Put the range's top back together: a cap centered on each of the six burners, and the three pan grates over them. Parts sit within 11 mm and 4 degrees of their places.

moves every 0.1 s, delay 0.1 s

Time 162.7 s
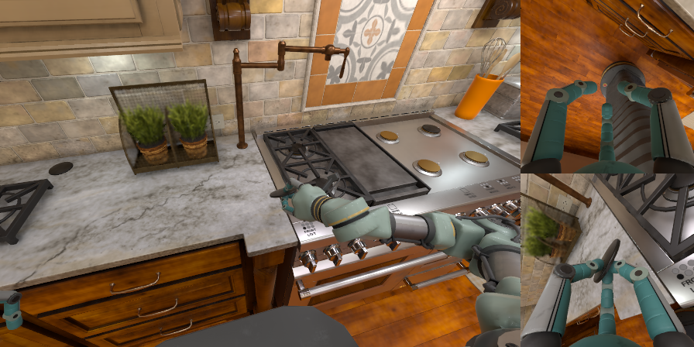C541 R521612357462553576523585452001t500486646i505503646m495503646e612590303 L390609272500600500528500596036t500526647i522487646m478487646e355549210 E486541

B500423500
B500424500
B500426500
B500427500
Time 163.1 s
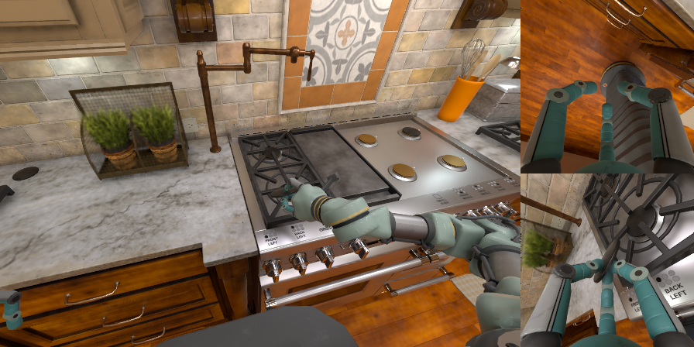C541 R521613357462553576523585452001t500486646i505503646m495503646e612590303 L390609272499600500528500596036t500526647i522487646m478487646e355549210 E486541

B500429500
B500431500
B500434500
B500436500
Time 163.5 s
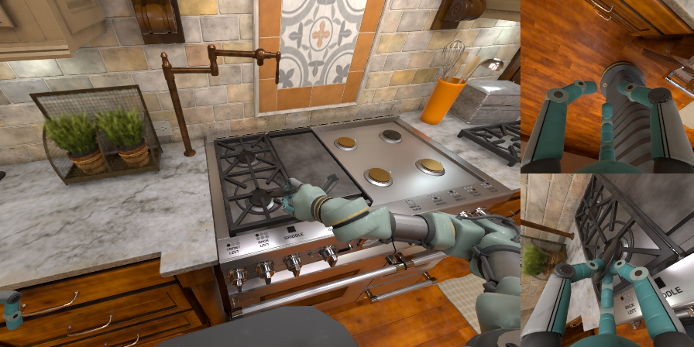C541 R521613357462553576523585452001t500486646i505503646m495503646e611590303 L390609272499600500528500596036t500526647i522487646m478487646e355549210 E486541

B500439500
B500442500
B501445501
B501449501
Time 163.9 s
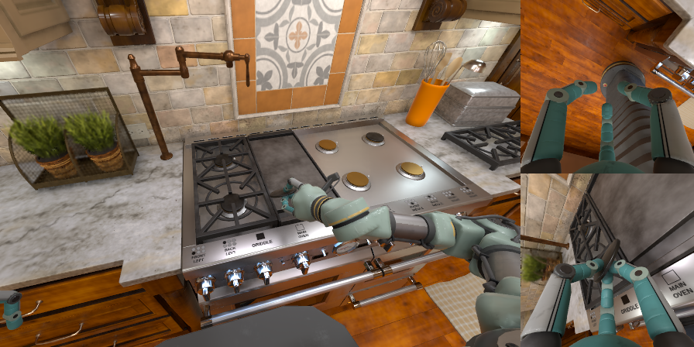C541 R520612357462553576523585452001t500486646i505503646m495503646e611590303 L390609272499600500528500596036t500526647i522487646m478487646e355549210 E486541

B500452500
B499456499
B500460500
B500464500
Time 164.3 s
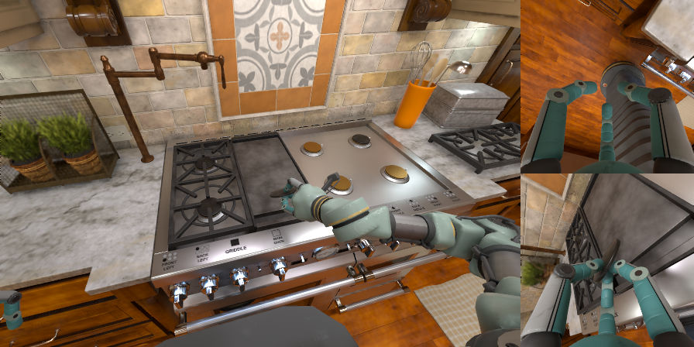C541 R520613357462553576523585452001t500486646i505503646m495503646e611590303 L390609272499600500528500596036t500526647i522487646m478487646e355549210 E486541

B500468500
B500473500
B500478500
B500482500
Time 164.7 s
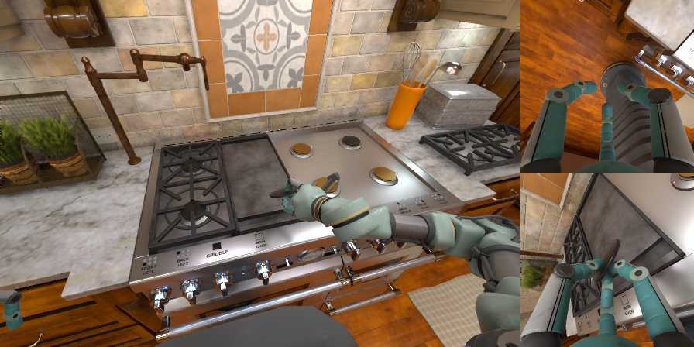C541 R520613357462553576523585452001t500486646i505503646m495503646e611590303 L389609272499600500528500596036t500526647i522487646m478487646e355549210 E486541

B500486500
B500490500
hold
hold
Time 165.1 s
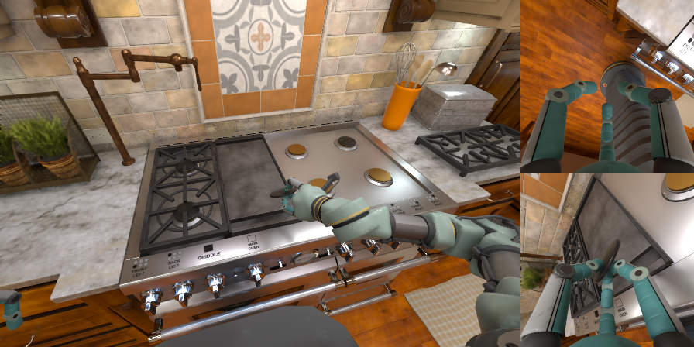C541 R520613357462553576523585452001t500486646i505503646m495503646e611590303 L390609272499600500528500596036t500526647i522487646m478487646e355549210 E486541

hold
R517500504501503500500
R538502510501506500500
R561504517501510500500
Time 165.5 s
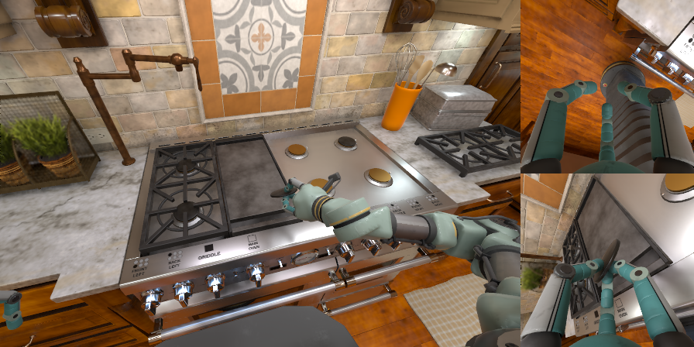C541 R525613359464553577522585452001t500486646i505503646m495503646e616588301 L390609272500600500528500596036t500526647i522487646m478487646e356549210 E486541

R572505520501512500500
R577506522501513500500
R578506523501513500500
R578506523501513500500
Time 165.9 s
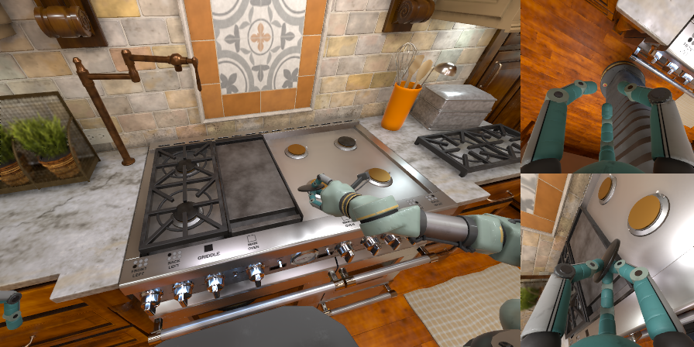C541 R549615366475552582515585450001t500486646i505503646m495503646e627577290 L390609272499600500528500596036t500526647i522487646m478487646e355549210 E486541

R577506523501513500500
R577506523501513500500
R578506523501513500500
R578505523501513500500
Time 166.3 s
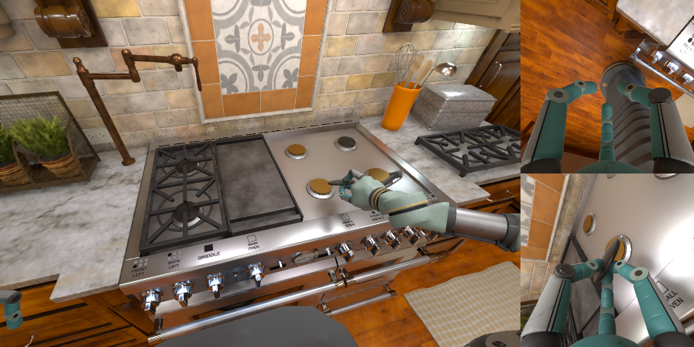C541 R575618374488551585508586449001t500486646i505503646m495503646e634567282 L390609272500600500528500596036t500526647i522487646m478487646e355549210 E486541

R578506523501513500500
R577506523501513500500
R575507524501513500500
R570509528501512500500
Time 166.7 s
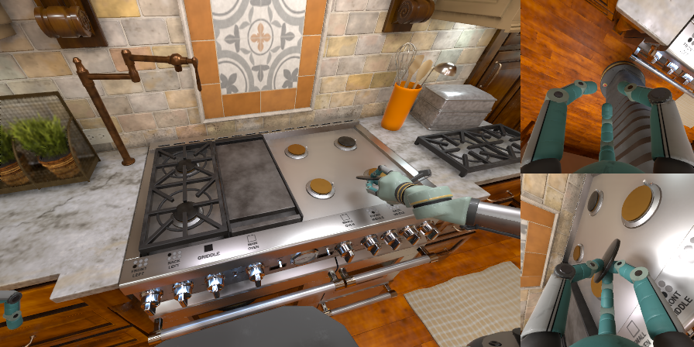C541 R601621383500551586500586449001t500486646i505503646m495503646e636561278 L390609272499600500528500596036t500526647i522487646m478487646e355549210 E486541

R562513533501511500500
R545518540
R527524543501504499500
R512528536
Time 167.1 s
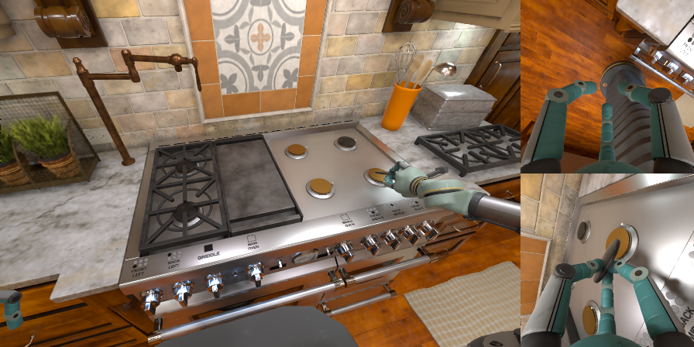C541 R618626395508550586495587450001t500486646i505503646m495503646e633568283 L390609272499600500528500596036t500526647i522487646m478487646e355549211 E486541

R504531524
R500530510500501500500
R498527500
R498524494
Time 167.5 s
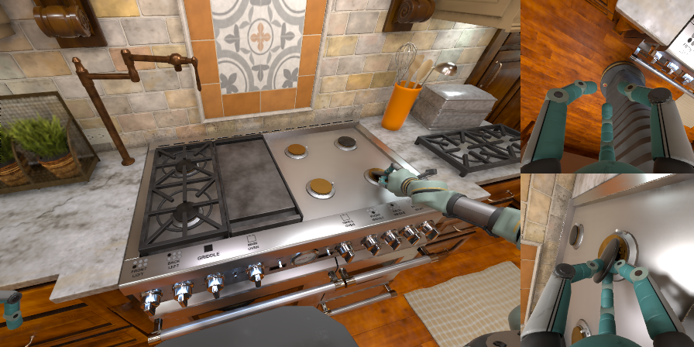C541 R620637401509550586495587450001t500487645i505504646m495504646e629577287 L390609272499600500528500596036t500526647i522487646m478487646e355549210 E486541

R499521492
R499514494
Rt500516492i476484480m524485480
R499503498t500512495i480486485m519487485
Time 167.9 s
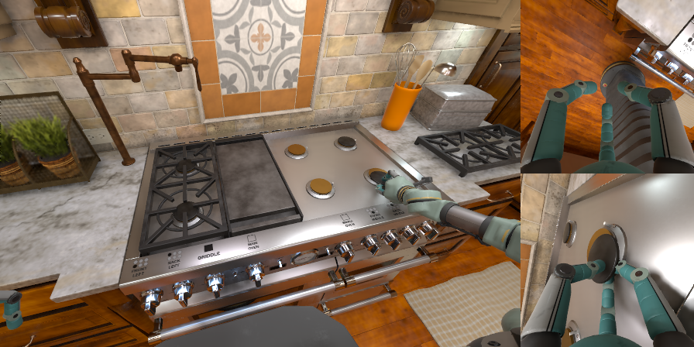C541 R620642400509549587495587451002t500488644i505505647m494506647e628581287 L390609272499600500528500596036t500526647i522487646m478487646e355549211 E486541

Rt500507497i485489489m514489489
Rt500503500i491492494m509492494
Rt500502500i493493495m507494495
R500501498t500502500i495495496m505495496
R500500498t500498501i503500498m498500498
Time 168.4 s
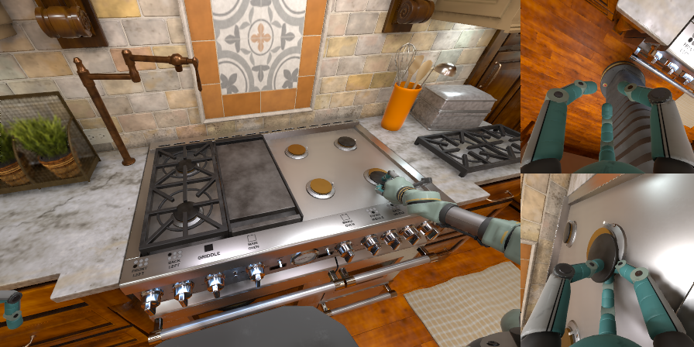C541 R620642400509549587495587451004t500486645i506505647m494505647e628582287 L390609272500600500528500596036t500526647i522487646m478487646e355549211 E486541

R500499498t500493501i511505499m490504499
R500497499t500492502i514506500m487506500
R500496498t500493501i514507501m486506501
Ri512506501m488506501
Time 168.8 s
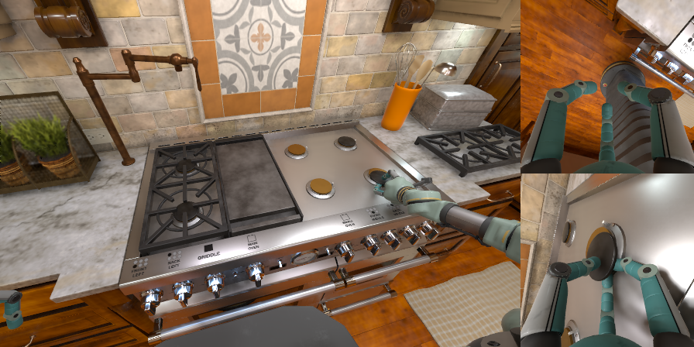C541 R619642400509550586495587450023t500478647i516509646m484509646e628581287 L390609272499600500528500596036t500526647i522487646m478487646e355549211 E486541

R500497496t500499500i509505501m491505501
R500498496i507504501m496502501
R500497492i501500500m502499500
R499498486i497498500
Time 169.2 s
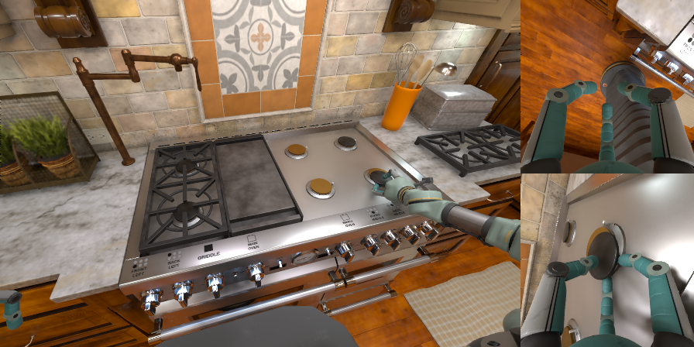C541 R619641399509550586495587450036t500477647i524514647m476513647e628580286 L390609272499600500528500596036t500526647i522487646m478487646e355549210 E486541

R498499480i496498500
R497500477m502499500
R497496480i498499500
R498493485
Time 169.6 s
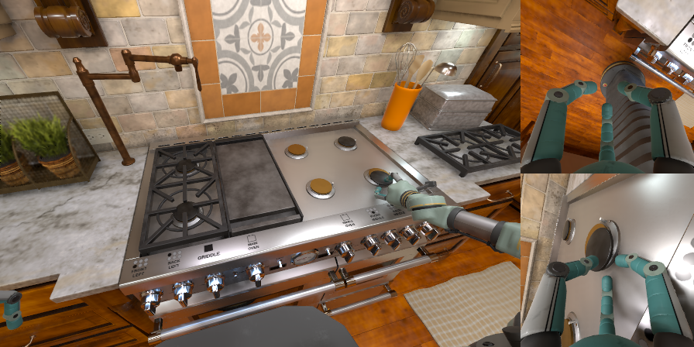C541 R619641393509550586495587450030t500477647i520509646m479512647e631578282 L390609272499600500528500596036t500526647i522487646m478487646e355549210 E486541

R499492496i499503500
R501493509
R502496518i500501500
R502497523
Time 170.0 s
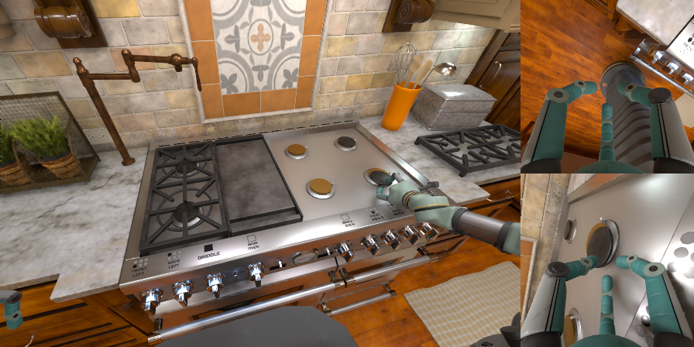C541 R619639394509550586495587450030t500477647i519512646m480511647e631577283 L390609272499600500528500596036t500526647i522487646m478487646e355549211 E486541

R502498523
R502498521
R501498516
hold
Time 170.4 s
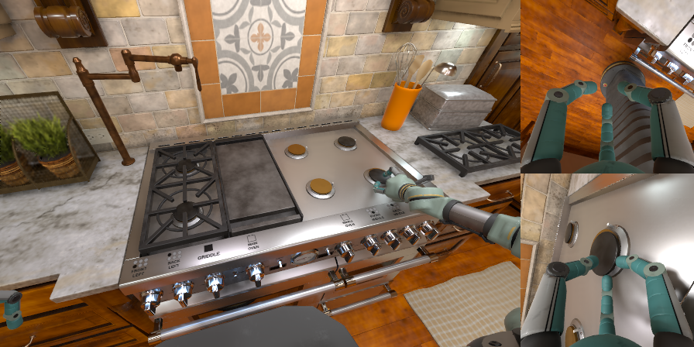C541 R620639401509550586495587450030t500477647i520512646m480511647e628579288 L390609272499600500528500596036t500526647i522487646m478487646e355549210 E486541

R499495496
R499488480
R497476464
R495464452500499500500
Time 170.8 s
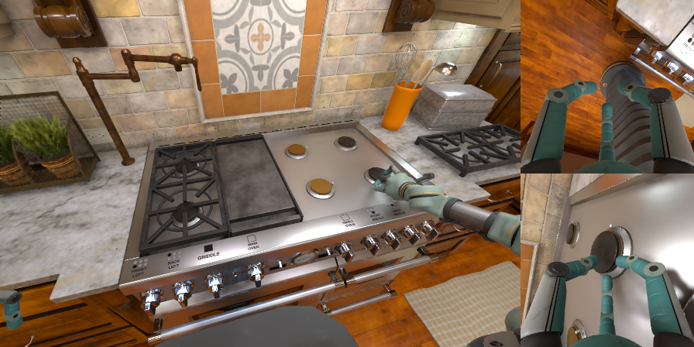C541 R619636397509550586495586450030t500477647i520512646m480511647e631576285 L390609272499600500528500596036t500526647i522487646m478487646e355549210 E486541

R487457446500497500500
R475458445500494500500
R461466448499490500500
R449475454499486500500
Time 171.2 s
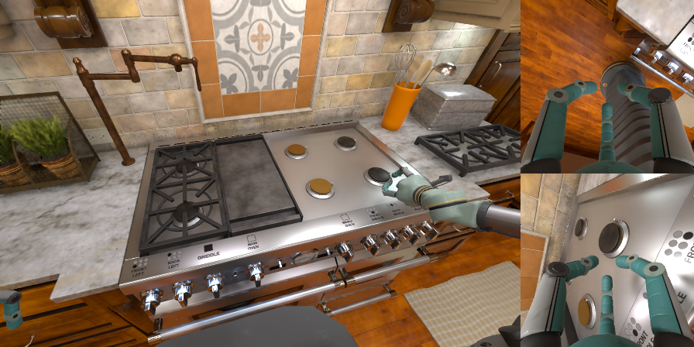C541 R612623380505550586498587450030t500477647i520512646m480511647e638558276 L390609272499600501528500596036t500526647i522487646m478487646e355549211 E486541

R441483459499483500500
R437488461499482500500
R436490462499481500500
R436490463499481500500
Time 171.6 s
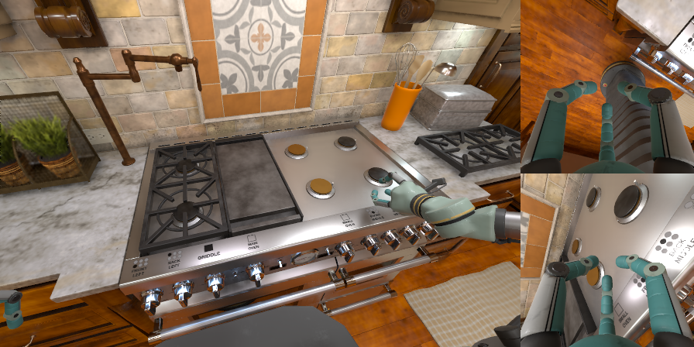C541 R592619367489551585508586449030t500477647i520512646m480511647e639551273 L390609272499600500528500596036t500526647i522487646m478487646e355549211 E486541

R436490463499481500500
R436490463499482500500
R441491466499483500500
R450493472499485500500
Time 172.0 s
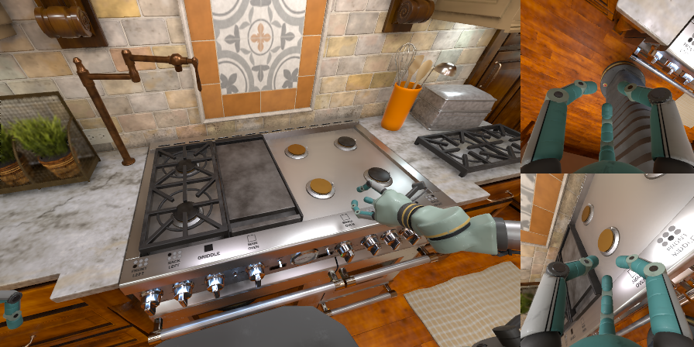C541 R570616355472552580518585451030t500477647i520512646m480511647e639552274 L390609272499600500528500596036t500526647i522487646m478487646e355549211 E486541

R466494480499489500500
R481496489
hold
hold
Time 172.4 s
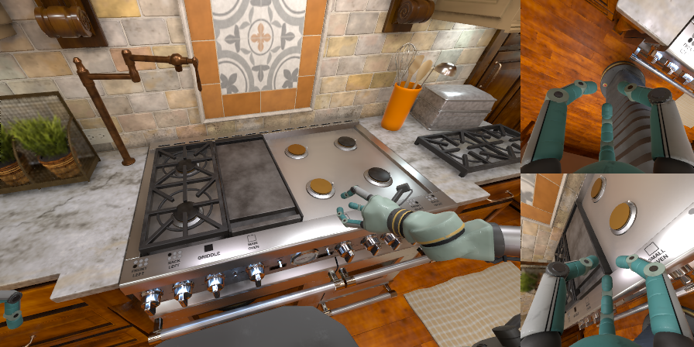C541 R561615351464553577523585452030t500477647i520512646m480511647e639554274 L390609272499600500528500596036t500526647i522487646m478487646e355549211 E486541

hold
hold
B501503500
B502510501
B503519502
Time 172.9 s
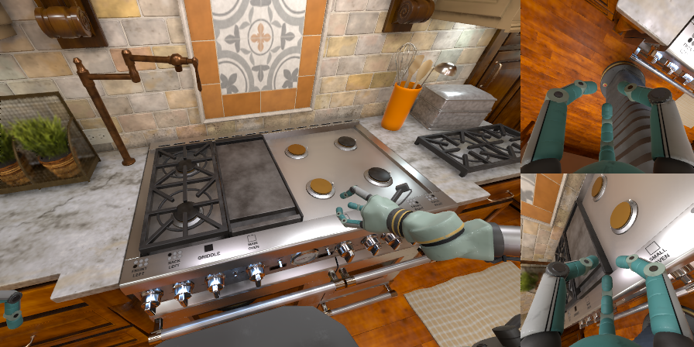C541 R561615351464553577523585452030t500477647i520512646m480511647e637554274 L389609272499600500528500596036t500526647i522487646m478487646e354549211 E486541

R497498498 B505528503
B506536503
B508543504
B509549505
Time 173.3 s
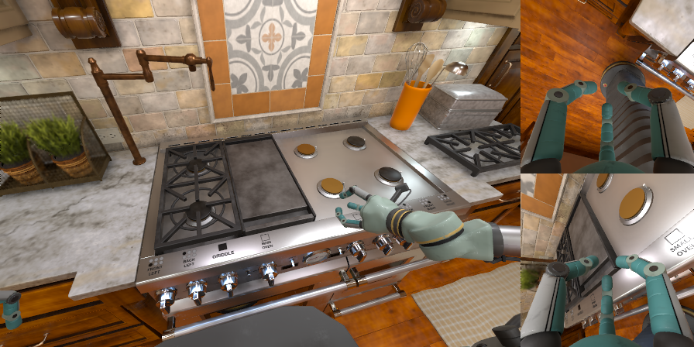C541 R560615350464553577523585452030t500477647i520512646m480511647e638555274 L389609272499600500528500596036t500526647i522487646m478487646e354549210 E486541

B510554505
B510559505
B511563506
B512567507
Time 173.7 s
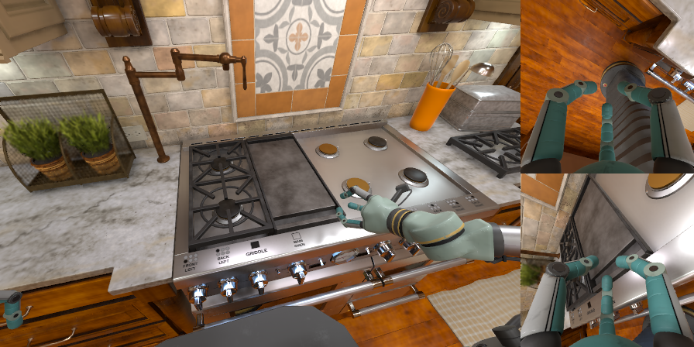C541 R561615350464553577523585452030t500477647i520512646m480511647e638554274 L389609272499600500528500596036t500526647i522487646m478487646e354549211 E486541

B512570507
B513572507
B513572507
B513571507
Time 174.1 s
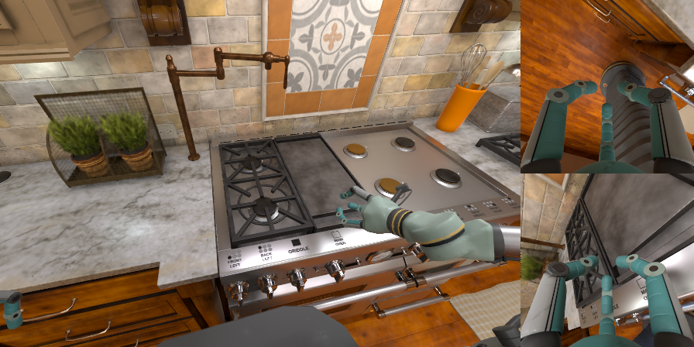C541 R561615350464553577523585452030t500477647i520512646m480511647e639554274 L390609272500600500528500596036t500526647i522487646m478487646e355549211 E486541

B512570506
B512567506
B511564506
B510560506
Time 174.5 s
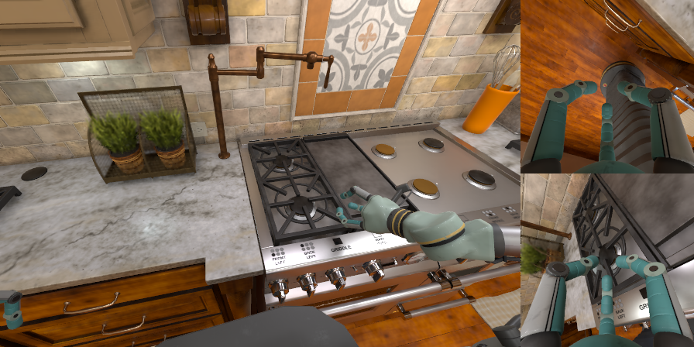C541 R562615350464553577523585452030t500477647i520512646m480511647e639554274 L390609272500600500528500596036t500526647i522487646m478487646e356549211 E486541

B510556506
B509550505
B508543504
B506536503
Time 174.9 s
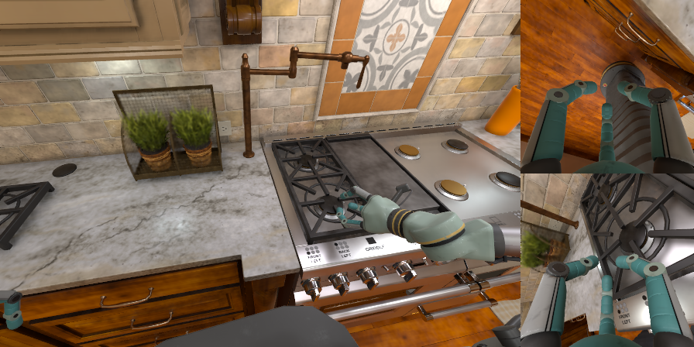C541 R562615350464553577523585452030t500477647i520512646m480511647e640554274 L390609272500600500528500596036t500526647i522487646m478487646e357549211 E486541

B505528503
B504520502
B502512501
hold
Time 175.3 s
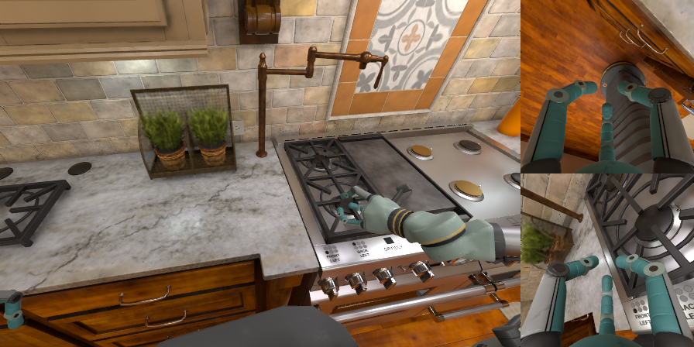C541 R562615350464553577523585452030t500477647i520512646m480511647e640554274 L390609272500600500528500596036t500526647i522487646m478487646e356549211 E486541

hold
hold
hold
hold
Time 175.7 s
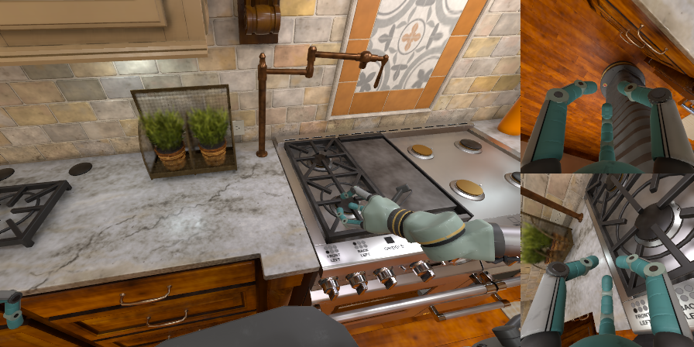C541 R561615350464553577523585452030t500477647i520512646m480511647e638554274 L389609272499600500528500596036t500526647i522487646m478487646e355549211 E486541

hold
hold
B502505501
B505513501
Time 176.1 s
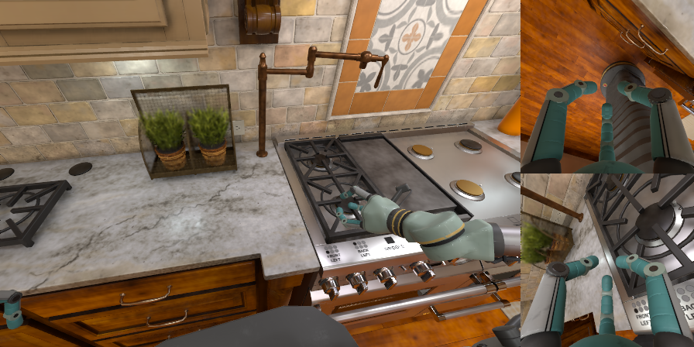C541 R561615350464553577523585452030t500477647i520512646m480511647e638554274 L390609272499600500528500596036t500526647i522487646m478487646e355549211 E486541

B508522502
B511530503
B514537504
B516545504
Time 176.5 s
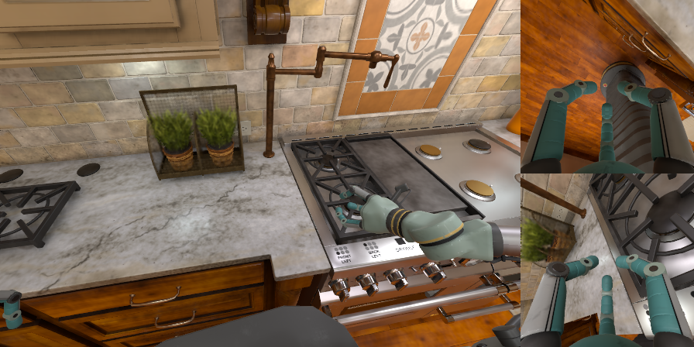C541 R560615351464553577523585452030t500477647i520512646m480511647e637555275 L389609272499600500528500596036t500526647i522487646m478487646e354549211 E486541

B518551505
B520557506
B522561506
B524565506
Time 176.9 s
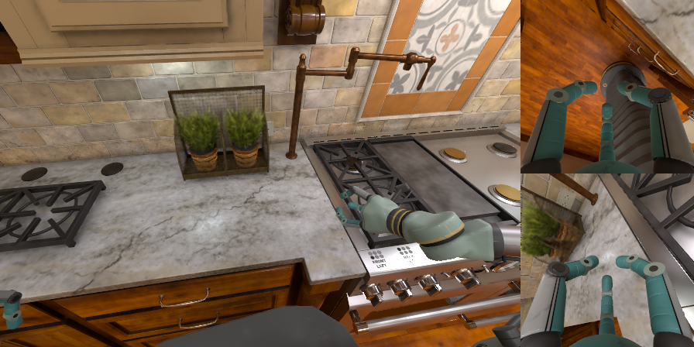C541 R561615351464553577523585452030t500477647i520512646m480511647e638554274 L389609272499600500528500596036t500526647i522487646m478487646e354549211 E486541

B525568507
B526570508
B526571507
B525571507
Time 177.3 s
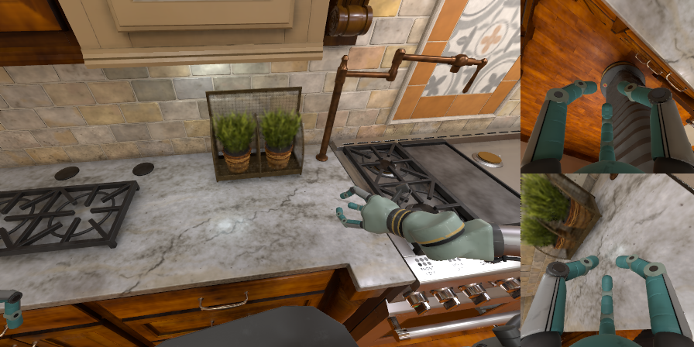C541 R561615351464553577523585452030t500477647i520512646m480511647e639554274 L390609272499600500528500596036t500526647i522487646m478487646e355549211 E486541

B525570507
B524568507
B523564506
B522560506
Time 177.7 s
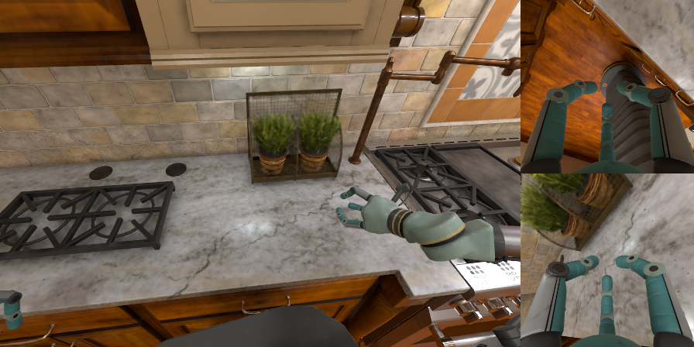C541 R562615350464553577523585452030t500477647i520512646m480511647e639554274 L390609272500600500528500596036t500526647i522487646m478487646e356549211 E486541

B520555506
B518550505
B515543504
B513535503
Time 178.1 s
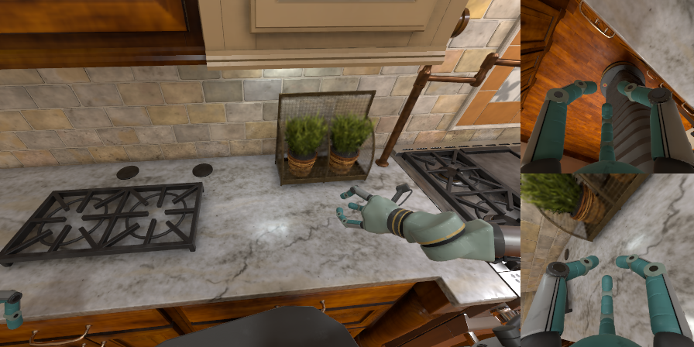C541 R562615350464553577523585452030t500477647i520512646m480511647e640554274 L390609272500600500528500596036t500526647i522487646m478487646e356549210 E486541

B510527503
B507519502
B504511501
hold
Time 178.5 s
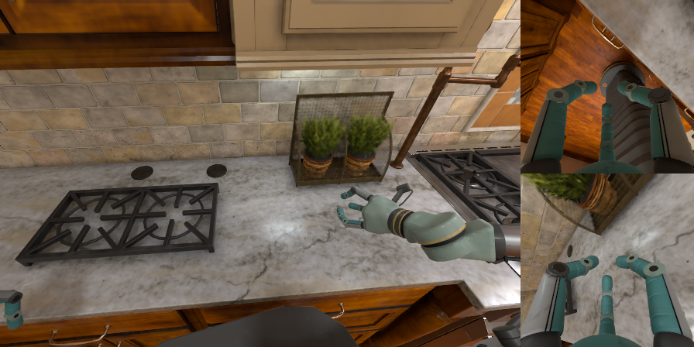C541 R562615350464553577523585452030t500477647i520512646m480511647e640554274 L391609272500600500528500596036t500526647i522487646m478487646e357549211 E486541

hold
hold
hold
hold
